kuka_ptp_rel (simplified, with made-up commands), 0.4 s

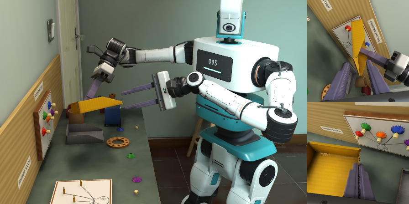R joints 80 41 -65 100 -119 77 71, 629 -155 209, 63 20 -75, -15 -92 -37, 1. L joints 73 43 -71 125 -142 45 124, 519 -27 249, 64 -69 -33, 5 -40 92, 40. Torso joints 388. Base. Camera 1097 1022 657, -52 -79 -33, -84 54 2

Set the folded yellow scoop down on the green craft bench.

R: PTP_REL {A1 -0.98, A2 -9.08, A3 -10.07, A4 -4.02, A5 -13.93, A6 2.85, A7 -0.22}
R: GRIP(0.4)
L: PTP_REL {A1 3.76, A2 16.94, A3 1.28, A4 4.92, A5 16.06, A6 -8.22, A7 -9.95}
L: GRIP(59.6)
